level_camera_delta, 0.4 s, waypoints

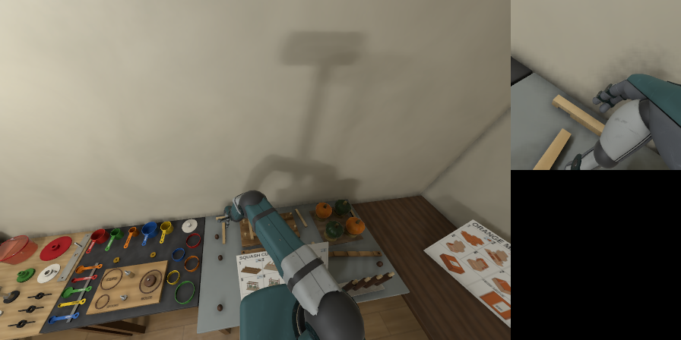R -186 986 598, -25 97 -5, -20 0 98, 87, tips 15 -5 124, 24 99 126, 6 96 126. Base. Camera 1033, 0 68 73, 100 0 0

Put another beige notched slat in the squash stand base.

R494498494498504503509t500493499i499507498m501518497 B500500500
